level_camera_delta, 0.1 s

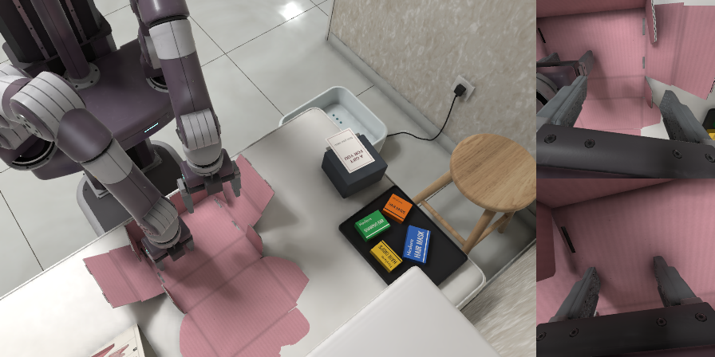R -196 1042 367, 0 100 0, 79 0 61, 70. L -98 894 444, 3 99 -10, 92 1 39, 94. Base. Camera 1754, 2 88 48, 100 -2 0

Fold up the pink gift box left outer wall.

R499510500501500501501 L528511485499529490500 B500500500
